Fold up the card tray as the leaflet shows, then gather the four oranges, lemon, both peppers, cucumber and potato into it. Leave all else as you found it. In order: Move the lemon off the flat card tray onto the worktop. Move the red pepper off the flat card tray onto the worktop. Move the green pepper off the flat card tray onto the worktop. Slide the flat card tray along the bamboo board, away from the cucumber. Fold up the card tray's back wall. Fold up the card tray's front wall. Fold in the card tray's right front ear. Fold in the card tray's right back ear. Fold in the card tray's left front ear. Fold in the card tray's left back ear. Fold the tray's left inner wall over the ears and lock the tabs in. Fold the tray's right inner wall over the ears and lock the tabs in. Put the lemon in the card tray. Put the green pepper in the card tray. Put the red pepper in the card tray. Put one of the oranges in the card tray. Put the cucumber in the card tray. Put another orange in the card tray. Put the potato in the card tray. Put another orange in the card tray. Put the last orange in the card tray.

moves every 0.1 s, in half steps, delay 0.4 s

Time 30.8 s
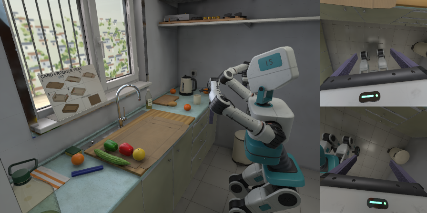C522 R675642647500600500530500595128e618587600 L587652558500600500530500595128e576595484

hold
B503500505
B511500518
B521501534
R494500500 B530501549
L497502497 B537502559
B540502565
R497500499 B540502566
B537502561
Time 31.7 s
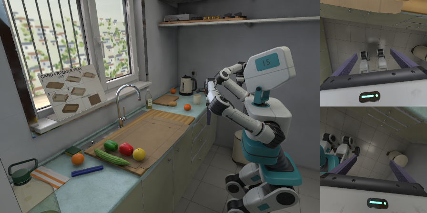C522 R660642649500600500523500597128e610587598 L578652553500600500523500597128e573595480

B532502552
B524501539
B514501523
R505500502 B507500508
L503498503 B512500500
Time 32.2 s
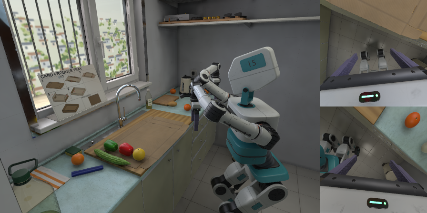C522 R607642647500600500500500600128e571587586 L551652534500600500500500600128e564595462

R503500501 B527500498
B543500499
B552500500
B551500500
B543500500
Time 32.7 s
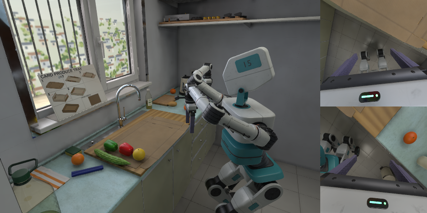C522 R593642644500600500494500600128e557587579 L543651529500600500494500600128e559595456

B530500500
B513500500
B503500494
B501500482
B505500469
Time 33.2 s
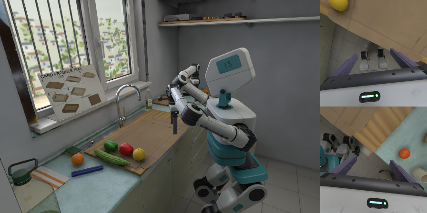C522 R567642643500600500494500600128e533587578 L516652527500600500494500600128e534595454

R499502503 B509500456
L499500503 B512499445
R503500501 B514499437
B515499431
B516499427
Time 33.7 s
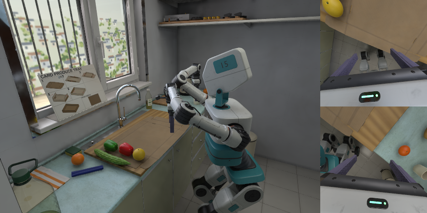C522 R572642645500600500501500600128e531587582 L514652533500600500501500600128e527595458

B516499426
B515499428
B514499432
B513499439
B511500448
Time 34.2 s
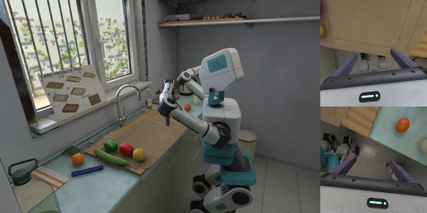C522 R598642650500600500526500597128e541587599 L513652557500600500526500597128e507595481

B509500459
B506500471
R498500501 L499500498 B503500485
hold
R497498499
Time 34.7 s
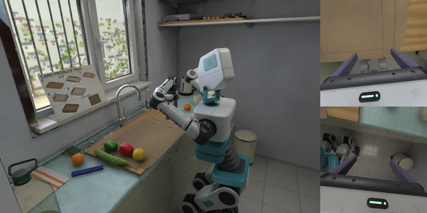C522 R622642650500600500548500588128e556587613 L517652579500600500548500588128e493595507

hold
hold
hold
L493468490500498500500
L482440473500496500500
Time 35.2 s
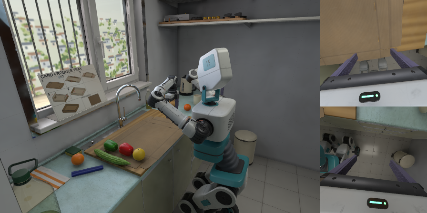C522 R626642649500600500551500586128e559587616 L519652582500600500551500586128e491595513

L464452439500492500500
L445480410500488500500
L434498395500486500500e459506392
L433508394497484499492e463512387
L435514393497484499500e470522389
L433520394498484501486e477530388
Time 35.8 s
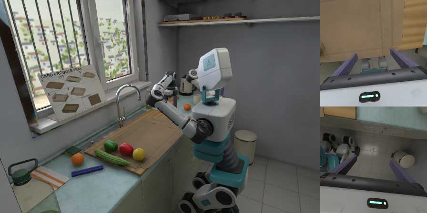C522 R626642649500600500551500586128e559587616 L515643575500600500548500588128e489593506

L433522394498484501500e486536389
L435524393497486499494e495538391
L435524393497486499500
L433524394498484501500
L434526395498484501500
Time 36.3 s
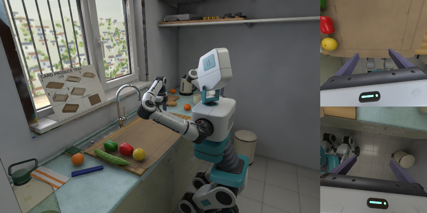C522 R626642649500600500551500586128e559587616 L496645546500600501535499594114e480598475

L435526397498486501500
L435526397498486501500
L439528402498486501497
L452534423498488501500
L465536448498492501500
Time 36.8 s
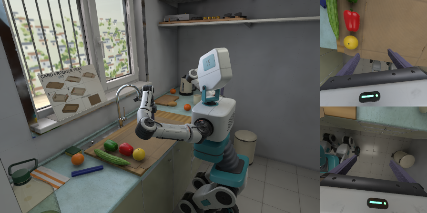C522 R626642649500600500551500586128e559587616 L478652517500600501521499598108e481610446

L483524475498496501497
L494508492
hold
hold
hold
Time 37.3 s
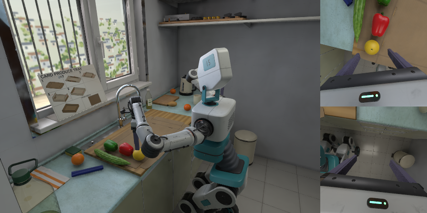C522 R626642649500600500551500586128e559587616 L464661494501600501510499599105e489621429

hold
L497528503500500500495e503502497
L495558504e507508491
L497572503
L499572503500500500495
L498562501
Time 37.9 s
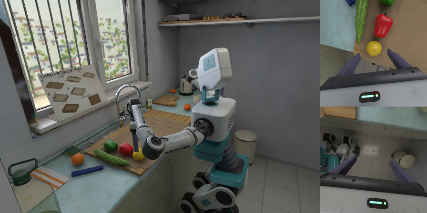C522 R626642649500600500551500586128e559587616 L463662494500600500509500600105e490621428

L499546498501500502495
L502526499
hold
L500500500
L500498500500500500495
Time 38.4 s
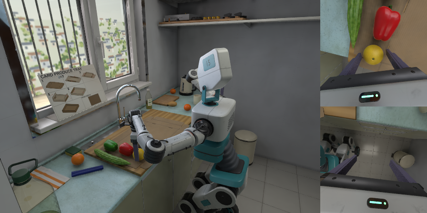C522 R626642649500600500551500586128e559587616 L463680494501600500509500600090e491625426

hold
L500500500500500500495
hold
L500500500500500500495
hold
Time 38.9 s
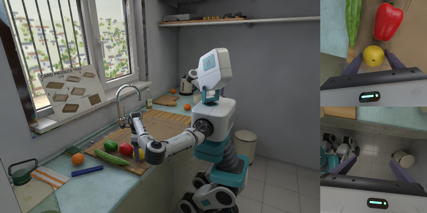C522 R626642649500600500551500586128e559587616 L463682494500600500509500600085e491626425

L500500500500500500495
hold
L500496500500500500495
L500478500
L498456501500500500495
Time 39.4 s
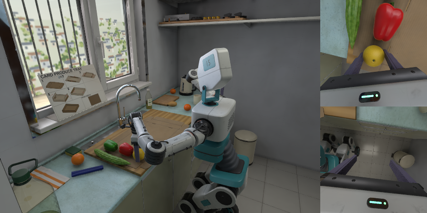C522 R626642649500600500551500586128e559587616 L463682494500600500509500600074e491626425

L499438503
L500432500500500500505
L500456500
L500486500
hold
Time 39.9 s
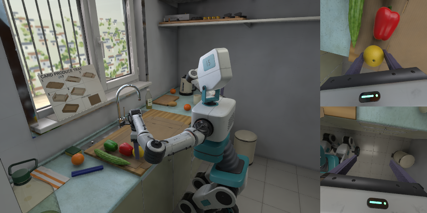C522 R626642649500600500551500586128e559587616 L463676494500600500509500600071e491625426

L500500500500500500505
L498496496
L491482478
L479472455
L467482427
L458502407
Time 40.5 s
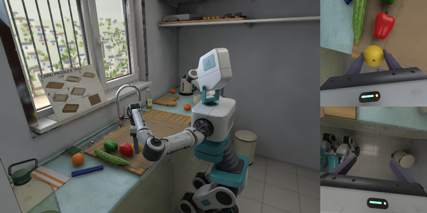C522 R626642649500600500551500586128e559587616 L463669494500600500509500600071e490623427

L455518398
L453526398
L455538404
L460552415
L470568439
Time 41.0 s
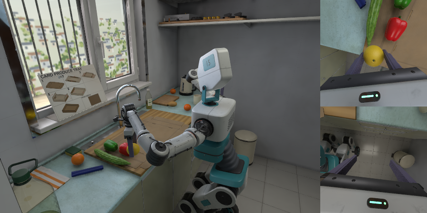C522 R626642649500600500551500586128e559587616 L456665479500600501509499600070e495626421

L481574465
L491564484
L496546495498500501514
L499524498
L500506500
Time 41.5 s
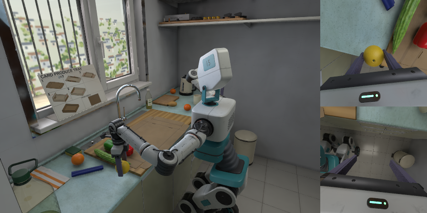C522 R626642649500600500551500586128e559587616 L445678455501600501509499600070e504631414

hold
hold
hold
hold
hold
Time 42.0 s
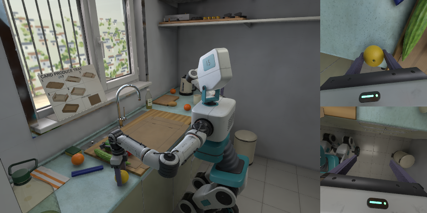C522 R626642649500600500551500586128e559587616 L444689453500600499509500600076e506633413

L499466503
L499430507500502500500
L496412532496508500500
Re500500500 L495414561494514500503e452466540
L495432591497516499500
L496450608500514500505
L498466618502514499500
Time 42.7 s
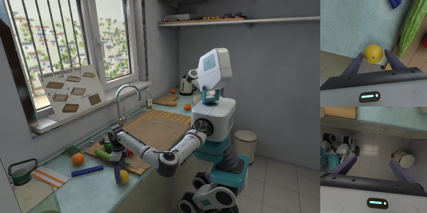C522 R626642649500600500551500586128e559587616 L443681454500600500510500600084e504632414

L497470623502516499500
L497474621504516498500
L496482614504514498500
L498498592504512500500e471478560
L498510568503508501500
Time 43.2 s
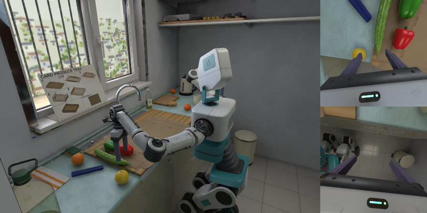C522 R626642649500600500551500586128e559587616 L442664479500600498523502597089e490622428

L500510535503504501500
hold
hold
hold
L498524505500516500497
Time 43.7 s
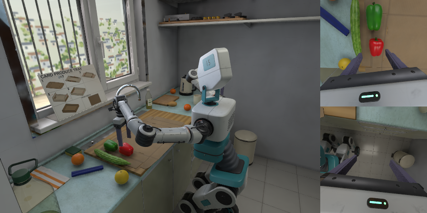C522 R626642649500600500551500586128e559587616 L442661506500600499535501594089e480616446

L495552509500530500500
L496570506500524500500
L497574503500512500500
L499568503500504500497
L501556502501502502497
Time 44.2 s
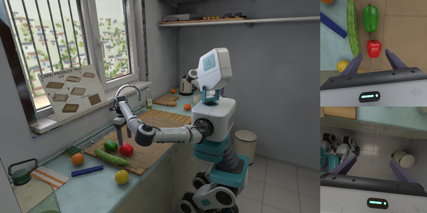C522 R626642649500600500551500586128e559587616 L442663508500600500540500592089e479617446

L500532500501500502497
L499510498500500500497
hold
L500498500500500500497
hold
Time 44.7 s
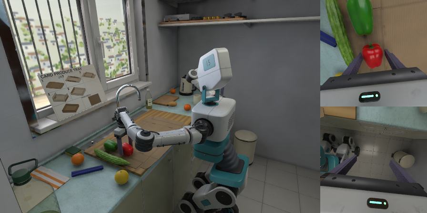C522 R626642649500600500551500586128e559587616 L441682509500600500551500586083e479624445

L500500500500500500497
hold
L500500500500500500497
hold
L500500500500500500497
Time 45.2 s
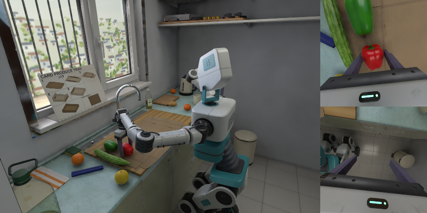C522 R626642649500600500551500586128e559587616 L441683509500600500551500586077e479624445

hold
L500500500500500500497
hold
L500496500500500500497
L500478500e501488502
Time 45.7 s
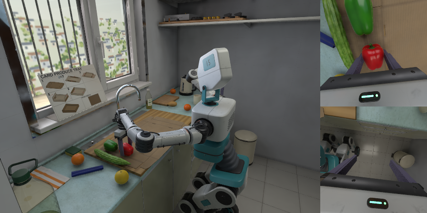C522 R626642649500600500551500586128e559587616 L441683509500600500551500586070e479624445

L500456500500500500497e502478504
L501438502
L501434502500500500497
L500456500
hold
L500498500
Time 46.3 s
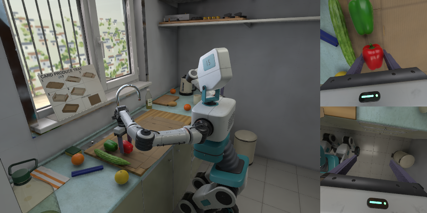C522 R626642649500600500551500586128e559587616 L441677509500600500551500586067e479622445

hold
L498496496
L486480478
L472466453
L459476428
L448494409
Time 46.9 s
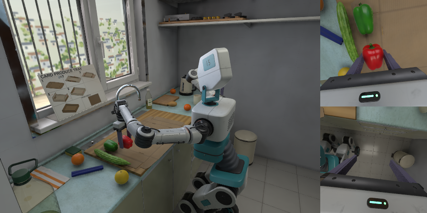C522 R626642649500600500551500586128e559587616 L441669509500600500551500586067e479619446

L442510399e516506467
L444518398
L444524402
L444532404
L445542406
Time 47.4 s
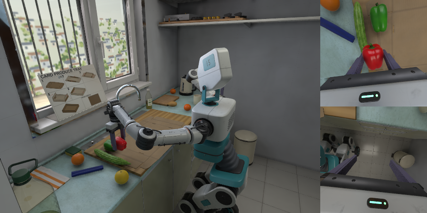C522 R626642649500600500551500586128e559587616 L432664494500600500551500586067e481619441

L449552411
L459562428
L471568452
L483560475e501514497
L492546491499500503514e502508495
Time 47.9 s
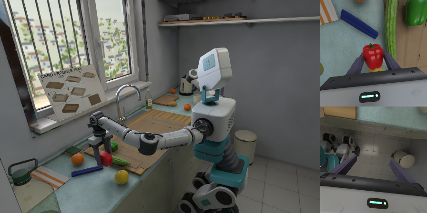C522 R626642649500600500551500586128e559587616 L417672467501600500551499586067e483623437

L497524497
L500508500500500500500
hold
hold
hold
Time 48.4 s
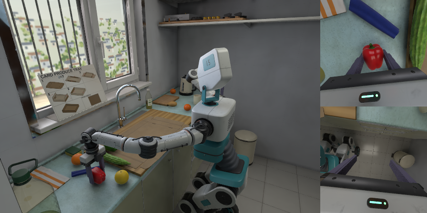C522 R626642649500600500551500586128e559587616 L410688455500600500551500586067e483627437

L499468503
L496434510498500501500
L492418534496500502500
L491420560496498502500
L495436587
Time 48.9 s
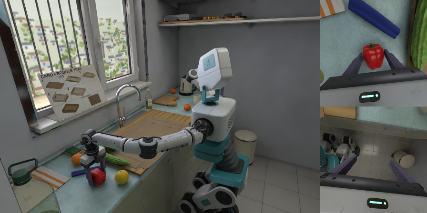C522 R626642649500600500551500586128e559587616 L410689455500600500551500586081e483627437

L505454604e483472553
L511466613
L511470615
L510474617502500499500
L510478617504498498500
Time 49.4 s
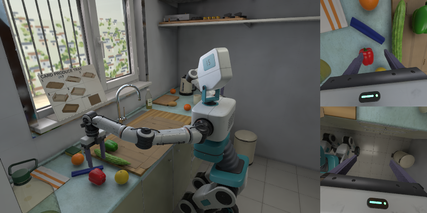C522 R626642649500600500551500586128e559587616 L409669471499600498550502587081e479620446

L511480615
L511482608502500499500e497482580
L508498586
L506510560
L502512532502500499500
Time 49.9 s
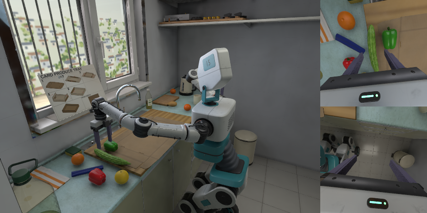C522 R626642649500600500551500586128e559587616 L412661502500600499549501587081e474615464

hold
hold
hold
hold
L497530503500500500497
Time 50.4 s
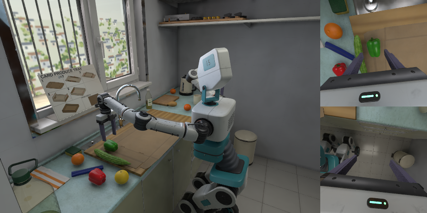C522 R626642649500600500551500586128e559587616 L414662520500600500549500587081e474614479

L494560507
L494576507500502500500
L498576505
L499566503
L500550500e497518488
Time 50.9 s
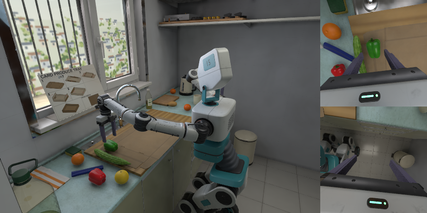C522 R626642649500600500551500586128e559587616 L413666520500600500549500587081e473615479

L500528500e501506491
hold
hold
L499498498500500500497
hold
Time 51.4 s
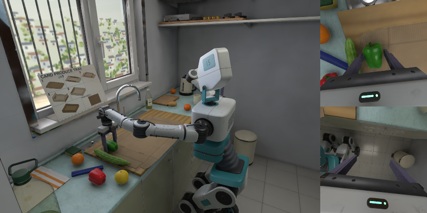C522 R626642649500600500551500586128e559587616 L413683521500600500550500587078e472623476

L500500500
hold
hold
L500500500500500500497
hold
L500500500500500500497
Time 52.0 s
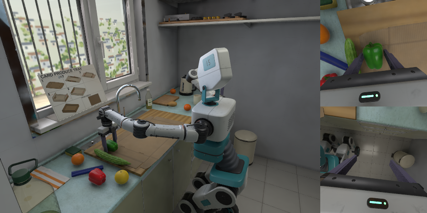C522 R626642649500600500551500586128e559587616 L413683521500600500550500587078e472623475

hold
L500500500500500500497
hold
L500500500500500500497
hold
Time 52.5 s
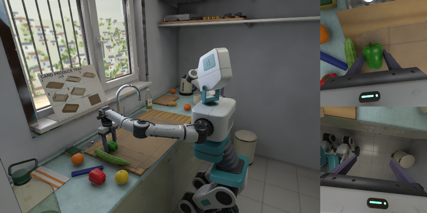C522 R626642649500600500551500586128e559587616 L413683521500600500550500587069e472624475

hold
L500500500500500500497
hold
L500496500500500500497
L500478500
L500456500
L500438500500500500497
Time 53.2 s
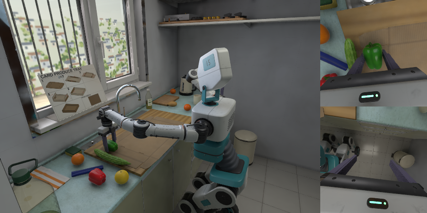C522 R626642649500600500551500586128e559587616 L413683521500600500550500587064e472624475

L500434500
L501456502
hold
L500500500
hold
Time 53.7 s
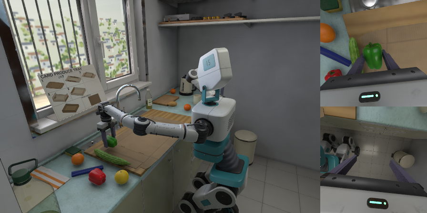C522 R626642649500600500551500586128e559587616 L413673521500600500550500587063e472620477

L502496495
L506478469
L511462439
L516470409
L522488387e519500390
L522496378e529502388
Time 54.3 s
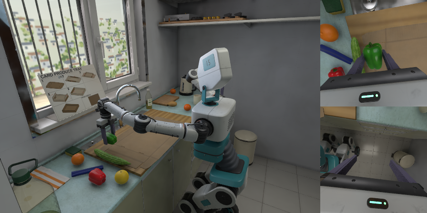C522 R626642649500600500551500586128e559587616 L413669521500600500550500587063e473618478

L524500377
L524502377
L524504377
L525506379
L522510378
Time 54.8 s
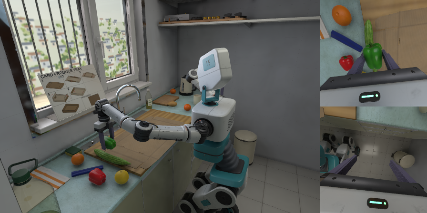C522 R626642649500600500551500586128e559587616 L417664495499600500550500587063e477616453

L521518380500500500500
L519526381
L516540385
L513554392
L512568415
